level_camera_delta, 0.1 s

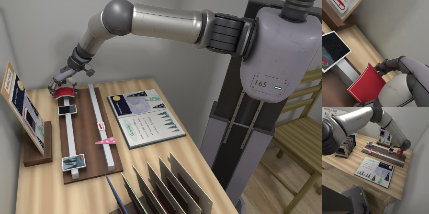R -311 575 784, 0 100 0, -94 0 -35, 64, tips 13 2 104, 20 79 106, 5 77 105, -8 36 47. Base. Camera 623, 7 61 79, 99 -11 0

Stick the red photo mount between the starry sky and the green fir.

R500486500500500500498t500502500i500500500m500499500r500500500
